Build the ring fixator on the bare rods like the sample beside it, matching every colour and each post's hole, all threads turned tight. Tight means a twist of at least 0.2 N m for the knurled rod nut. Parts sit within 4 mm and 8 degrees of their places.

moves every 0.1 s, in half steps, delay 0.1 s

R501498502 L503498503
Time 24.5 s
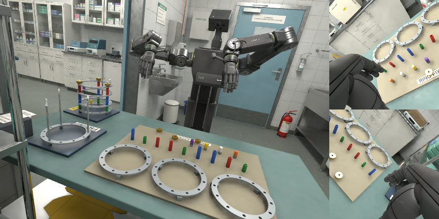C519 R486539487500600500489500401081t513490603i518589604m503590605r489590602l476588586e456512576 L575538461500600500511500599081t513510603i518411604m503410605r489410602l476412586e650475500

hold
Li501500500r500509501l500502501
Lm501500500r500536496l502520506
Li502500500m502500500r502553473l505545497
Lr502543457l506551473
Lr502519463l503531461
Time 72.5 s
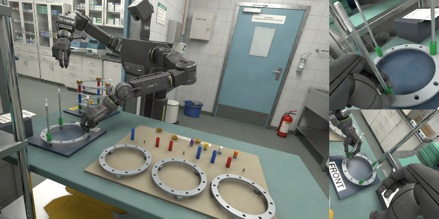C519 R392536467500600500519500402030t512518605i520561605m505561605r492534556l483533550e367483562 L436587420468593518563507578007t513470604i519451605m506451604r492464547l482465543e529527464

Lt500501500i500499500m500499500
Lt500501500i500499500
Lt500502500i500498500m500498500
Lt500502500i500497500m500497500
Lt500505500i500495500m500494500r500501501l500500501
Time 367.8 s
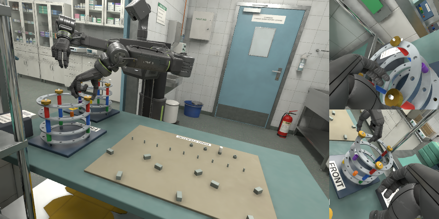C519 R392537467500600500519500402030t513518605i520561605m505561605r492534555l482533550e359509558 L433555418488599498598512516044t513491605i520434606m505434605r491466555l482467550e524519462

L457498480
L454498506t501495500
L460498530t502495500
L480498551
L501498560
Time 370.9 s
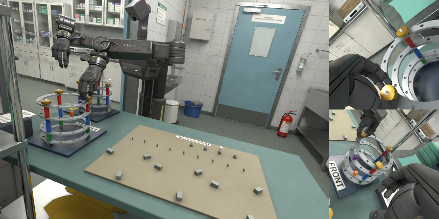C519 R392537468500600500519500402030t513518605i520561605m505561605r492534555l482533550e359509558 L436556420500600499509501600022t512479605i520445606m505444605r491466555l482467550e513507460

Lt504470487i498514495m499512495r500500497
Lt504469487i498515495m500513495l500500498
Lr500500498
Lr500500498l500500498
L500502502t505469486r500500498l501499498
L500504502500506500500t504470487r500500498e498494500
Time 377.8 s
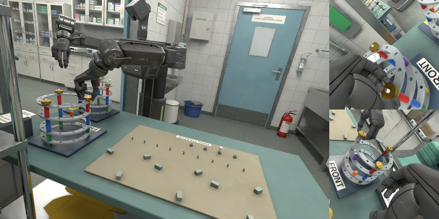C519 R392537467500600500519500402030t513518605i520561605m505561605r492534555l482533550e358509558 L436556419500600499597500477025t517480604i519440605m505446604r492466548l482466543e515512460

Li500498500m501489501
Lt497501500i501500500m501495501r500501505l500501505
Lm500499500
L500496502m500501500r500500504
L500494502500492500500r500500502
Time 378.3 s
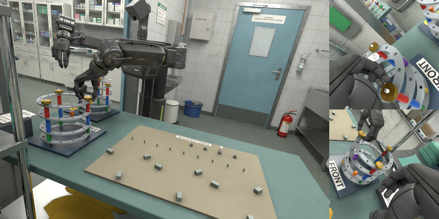C519 R392537467500600500519500402030t513518605i520561605m505561605r492534555l482533550e359509558 L436556419500600500597500477034t513484604i520438605m505437605r492467554l482467549e515512460

L501494502500456500500l500500501
L501494502500414500500t499498500i500502500m500502500
L501496504500382500500t499492500i500504500m500507500
L501494506500374502500t500496500i500504500m500504500
L496494507499406506500t500497500i500504500m500504500
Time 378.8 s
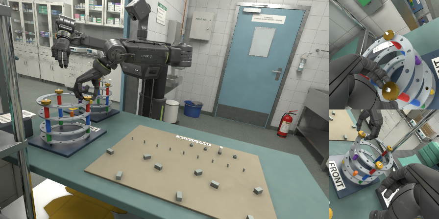C519 R392537467500600500519500402030t513518605i520561605m505561605r492534555l482533550e359509558 L436556419502600500595498531024t512479604i520441605m505442605r492467555l482467550e523509462

L495494505499446506500t500497500i500504500m500504500
Lt500501500i500504500
Lt501495499i499502500m500501500
L499502504t502481495i499507498m499506497r500499498l501500498
L501504504500504500500t504469488i498512495m499511494r500500497
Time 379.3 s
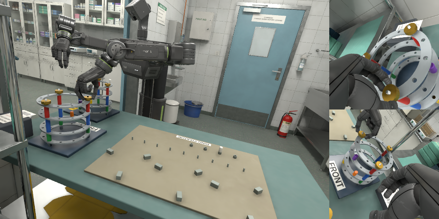C519 R392537467500600500519500402030t513518605i520561605m505561605r492534555l482533550e359509558 L436556419499600499585501552022t512480604i520445605m505446605r492467555l482467550e524507463

L499504504500528500500t504467486i498514495m499512494
L498502501500558498500t504468486i498516495m500513495r500500498l501500498
L498502501500580498500r500500498
L497502503500590500500i497517494r500500498l500500498e464518488
L497502505500594502500t499469486i497517494m500511495r500500498l500500498
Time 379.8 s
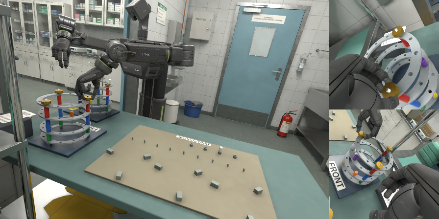C519 R392537467500600500519500402030t513518605i520561605m505561605r492534555l482533550e359509558 L436556419501600500597500526018t517477604i521444605m504449604r492466551l483467547e523509462

L496502509500592502500t499471488m500509496r500500498
L497500512500568502500t501475490i499516495m500505498r500500498l500499498
Lt500477491i499514496m501503499r500499498
Lt498480492i499512496m501501500
Lt496482494i499511497m501499501l500499499
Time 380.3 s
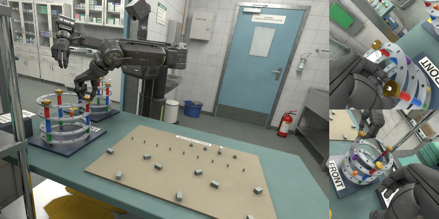C519 R392537467500600500519500402030t513518605i520561605m505561605r492534555l482533550e358509558 L436556418499600499598501480015t515475604i520444606m504452603r492466548l482466544e516512460

Lt495485495i499510497m501498501r500499499
Lt495486495i499512496m501497501
Lt498492498i499506498m501499500
Lt501500500i500500501m500500501r500501501
Lt501501500i500499500m500499500
Lt500501500i500498500m500497501
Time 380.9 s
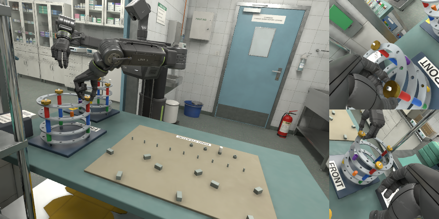C519 R392537467500600500519500402030t513518605i520561605m505561605r492534555l482533550e358509558 L436556418499600499598500478018t515478604i520442606m504453602r492466548l482465543e515512460

Lt500501500i500498500
Lt500502500i500497500m500495501
Lt499506500i500495500m501486502r500500502l500500502
Lt498505500i500497500m501483503r499499504l500501503
Li500499500m502487502r500500504
Lm501497501l500501504
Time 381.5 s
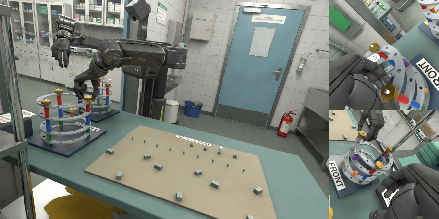C519 R392537468500600500519500402030t513518605i520561605m505561605r492534555l482533550e358509558 L436556420499600499597500477034t513483604i520437606m505437605r492466552l482466546e515512460

L500500498r500500502
L500496500m500502500l501501503
L501492502500478500500r500500502l500500501
L501492504500440498500l500500501e537482511
L501494504500402500500l500500501e554470517
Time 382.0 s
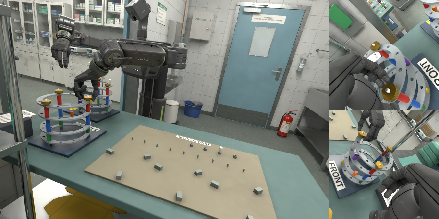C519 R392537467500600500519500402030t513518605i520561605m505561605r492534555l482533550e359509558 L436556419500600500599500488034t513484604i520438606m505438605r492466555l482467549e517511460

L501496504500380500500r500500501
L499496506499372504500t500495500i500506499m500505500
L497496505499370504500t500491500
L495496503499390506500t500496500i500505500m500505500
L496494501497426505500t500497500i500504500m500505500
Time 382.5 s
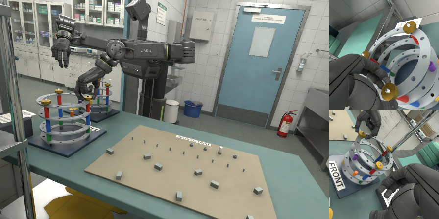C519 R392537467500600500519500402030t513518605i520561605m505561605r492534555l482533550e359509558 L436556420501600500575499566023t512479604i520443605m505442605r492466555l482467550e523505463

Lt500502500i500504500m500504500
Lt501488497i499504499m500504498r500500499l500500499
L500500502500496500500t503475492i499509497m500508496r500500497l501500498
L499502504t504474491m500508496
L500504502500516500500t504474491i499510497r500500498l501500498
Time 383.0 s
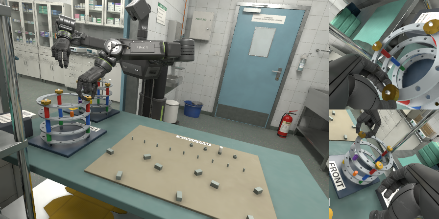C519 R392537468500600500519500402030t513518605i520561605m505561605r492534555l482533550e359509558 L436556420499600499564501577018t511477604i520446605m505448604r492466553l482467548e523504463

L498502501500544498500t505472489i498512496m499509496r500500498l500500498
L498502501500570498500t505470487i498514495m499511495r500500498l500500498
L498502501500586500500r500500498l500500498
L497502503500592500500m500509496r500500498l500500498
L497502503500594502500t500471487i497515494r500500498
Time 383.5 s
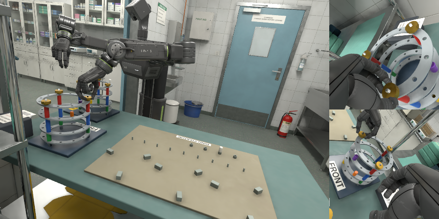C519 R392537467500600500519500402030t513518605i520561605m505561605r492534555l482533550e359509558 L436556419500600500590500544017t517476604i520445605m504450603r492466550l482467545e524507462

L497500505500580502500t497472488m500507497r500500498l500499498e474516490
L496500507500554502500t494473489m500506498r499499498
Lt492472488i499518493
hold
Lt491472488r500499499l500499499
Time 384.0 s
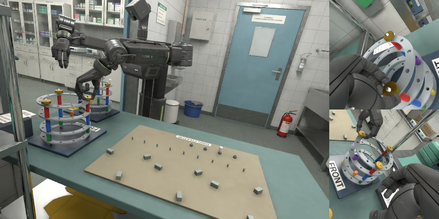C519 R392537467500600500519500402030t513518605i520561605m505561605r492534555l482533550e358509558 L436556419500600499599501512016t520476604i518444605m504451603r491465548l482466544e521509461

Lt490473488
Lt489473488i500517494m501504498r500499499
Lt495479493i500513496m501503498
Lt497493498i500505499m500501499
Lt501500500i499500500m499500500
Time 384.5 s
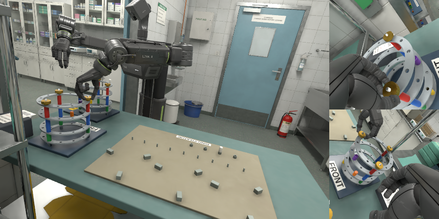C519 R392537467500600500519500402030t513518605i520561605m505561605r492534555l482533550e358509558 L436556419499600499599501511016t519476604i518444605m504451603r492464547l482465543e521509461

Lt500501500i500499500m500499500r500501500
Lt500501500i500498500m500498501
L499500506t500501500i500497500m500497501
Lt499505500i500494500m500491501r500500501l500500501
Lt496508500i501493500m501485501r500501505l500501503
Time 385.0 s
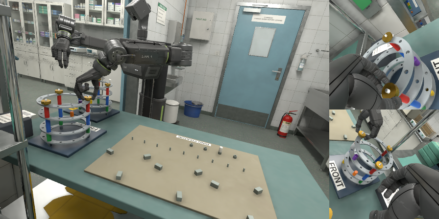C519 R392537467500600500519500402030t513518605i520561605m505561605r492534555l482533550e358509558 L436556419500600499600500510025t520480604i517439605m503447604r492465547l482465543e521509461

Lt494507500i502496500m502486501r500500504
Lt495503500m502494501r500500503l501502504
Lr500500502l500500503
Lt498500500i501500500
L499496504t499496500i501502500m500502500r500500504l500500503
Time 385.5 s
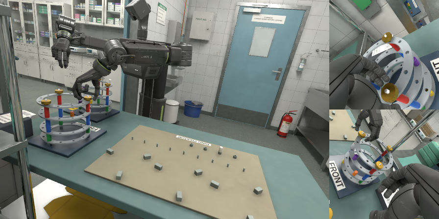C519 R392537467500600500519500402030t513518605i520561605m505561605r492534555l482533550e359509558 L436556419500600500600500510039t514486604i519435605m505435605r492466552l482466548e521509461

L501482504t499495500i500504500m500505500
L507464504i500505500
L536454502500494500500t500496500i500504500m500505500
L571456502500486500500t500497500i500504500m500504500
L606478502500478500500t500499500i500501500m500501500
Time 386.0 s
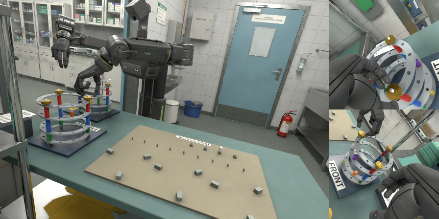C519 R392537467500600500519500402030t513518605i520561605m505561605r492534555l482533550e359509558 L438552419500600500599500511027t513481604i520441605m505441605r492466556l482467550e522508462

L629502501500474500500t501488497i499506499m500506498r500500498l501500499
L641520502500472500500t500499500i500501500m500501500r500501500l501500500
L643530502500472500500t501488497i500506498m500506498r500500499l500500499
L643532502500470498500t499504501i501498500m500498501r500500501l500501500
L645532503500470498500i500498501
